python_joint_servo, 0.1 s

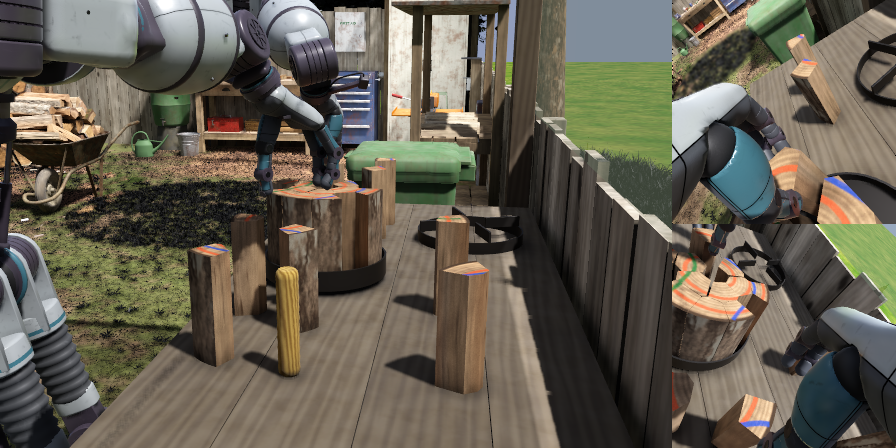R joints 99 64 -96 134 62 -57 43, 521 -142 1114, 0 0 -100, 82 58 0, 89, tips 21 3 153, 30 112 155, 6 112 154. L joints 114 38 -117 115 80 -104 159, 586 212 1081, 1 1 -100, -9 -100 -1, 43, tips 20 -26 153, 29 -92 154, 5 -87 155. Torso joints 560. Base. Camera 563 -1285 1344, 2 97 -26, 100 -2 -1
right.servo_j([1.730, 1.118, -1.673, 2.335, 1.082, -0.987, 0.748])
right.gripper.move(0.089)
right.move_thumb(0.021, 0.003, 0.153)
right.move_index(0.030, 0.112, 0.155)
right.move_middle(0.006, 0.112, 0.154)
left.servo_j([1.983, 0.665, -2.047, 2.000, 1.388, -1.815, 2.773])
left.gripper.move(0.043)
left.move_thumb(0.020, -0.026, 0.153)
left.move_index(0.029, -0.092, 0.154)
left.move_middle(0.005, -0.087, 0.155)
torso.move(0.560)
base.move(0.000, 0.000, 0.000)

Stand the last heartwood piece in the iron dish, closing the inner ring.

right.servo_j([1.730, 1.119, -1.673, 2.336, 1.082, -0.987, 0.748])
left.servo_j([1.979, 0.659, -2.044, 1.997, 1.394, -1.818, 2.785])
left.gripper.move(0.028)
left.move_thumb(0.023, -0.060, 0.143)
left.move_index(0.029, -0.068, 0.148)
left.move_middle(0.006, -0.073, 0.149)
